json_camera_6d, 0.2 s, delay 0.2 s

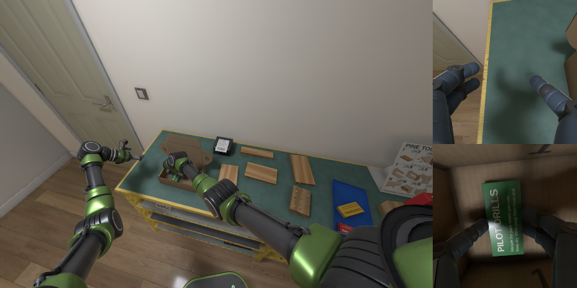R -244 190 964, 5 57 82, 96 19 -20, 40, tips 0 -29 145, 12 28 146, -12 28 146. L -464 55 889, 7 -3 100, 93 36 -5, 65, tips 0 42 145, 12 -41 146, -12 -41 147. Base. Camera 840, 0 -70 -71
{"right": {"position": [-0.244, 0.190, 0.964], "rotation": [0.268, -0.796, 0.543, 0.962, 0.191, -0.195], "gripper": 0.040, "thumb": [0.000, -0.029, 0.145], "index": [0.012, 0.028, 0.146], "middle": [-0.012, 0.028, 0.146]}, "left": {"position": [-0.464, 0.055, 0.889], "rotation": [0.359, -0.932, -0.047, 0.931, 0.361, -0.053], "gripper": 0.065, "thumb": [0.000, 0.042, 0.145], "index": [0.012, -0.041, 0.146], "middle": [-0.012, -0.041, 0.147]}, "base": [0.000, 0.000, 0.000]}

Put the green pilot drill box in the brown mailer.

{"right": {"position": [-0.243, 0.162, 0.935], "rotation": [0.268, -0.796, 0.543, 0.962, 0.192, -0.194], "gripper": 0.050, "thumb": [0.000, -0.035, 0.145], "index": [0.012, 0.034, 0.147], "middle": [-0.012, 0.034, 0.146]}, "left": {"position": [-0.464, 0.055, 0.889], "rotation": [0.359, -0.932, -0.047, 0.931, 0.361, -0.052], "gripper": 0.066, "thumb": [0.000, 0.042, 0.145], "index": [0.012, -0.041, 0.146], "middle": [-0.012, -0.041, 0.147]}, "base": [0.000, 0.000, 0.000]}
